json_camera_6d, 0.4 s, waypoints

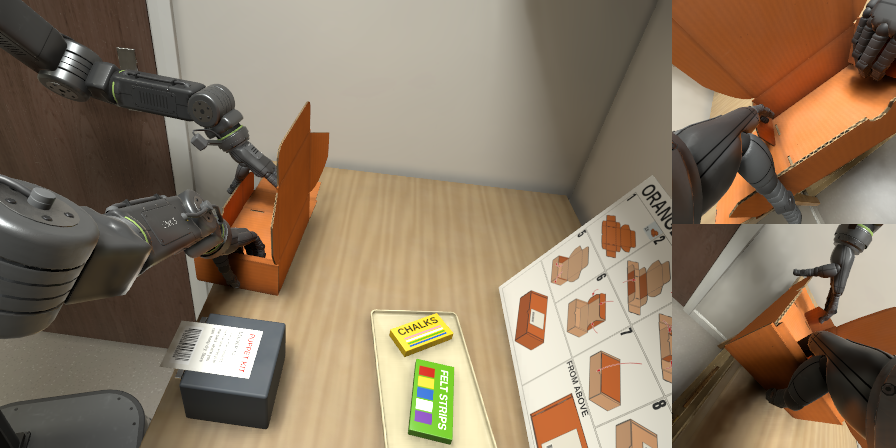R -164 85 817, 21 81 54, 20 -58 79, 32, tips 13 17 104, 18 61 105, 4 62 105, -11 57 103, -23 59 92. L -163 -48 964, -12 87 49, -98 -19 9, 81, tips -3 19 97, 18 -110 90, 3 -111 90, -12 -111 87, -26 -104 71. Base. Camera 1442, 7 -79 -60
{"right": {"position": [-0.164, 0.085, 0.817], "rotation": [-0.959, 0.055, 0.280, 0.198, -0.578, 0.792], "gripper": 0.032, "thumb": [0.013, 0.017, 0.104], "index": [0.018, 0.061, 0.105], "middle": [0.004, 0.062, 0.105], "ring": [-0.011, 0.057, 0.103], "little": [-0.023, 0.059, 0.092]}, "left": {"position": [-0.163, -0.048, 0.964], "rotation": [-0.165, 0.465, -0.870, -0.979, -0.187, 0.085], "gripper": 0.081, "thumb": [-0.003, 0.019, 0.097], "index": [0.018, -0.110, 0.090], "middle": [0.003, -0.111, 0.090], "ring": [-0.012, -0.111, 0.087], "little": [-0.026, -0.104, 0.071]}, "base": [0.000, 0.000, 0.000]}

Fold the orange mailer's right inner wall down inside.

{"right": {"position": [-0.165, 0.089, 0.814], "rotation": [-0.960, 0.046, 0.275, 0.200, -0.574, 0.794], "gripper": 0.013, "thumb": [0.014, 0.036, 0.099], "index": [0.018, 0.051, 0.103], "middle": [0.004, 0.057, 0.104], "ring": [-0.011, 0.054, 0.102], "little": [-0.023, 0.059, 0.092]}, "left": {"position": [-0.163, -0.047, 0.964], "rotation": [-0.161, 0.462, -0.872, -0.978, -0.196, 0.077], "gripper": 0.081, "thumb": [-0.003, 0.016, 0.098], "index": [0.017, -0.110, 0.090], "middle": [-0.002, -0.112, 0.090], "ring": [-0.006, -0.107, 0.090], "little": [-0.026, -0.105, 0.069]}, "base": [0.000, 0.000, 0.001]}
